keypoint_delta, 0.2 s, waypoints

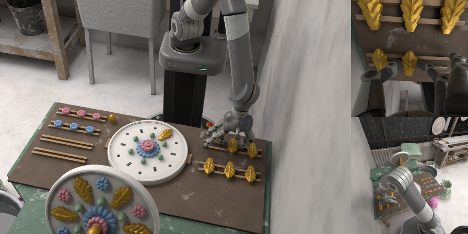R 281 1137 1002, 0 100 0, -98 0 21, 37, tips 0 -32 176, 30 106 171, 0 28 178, -30 108 170. Camera 1959, 3 70 71, 100 -4 0

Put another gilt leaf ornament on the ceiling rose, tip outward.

R494472499487500504515500494t500511497i500494503m500485496r500493504
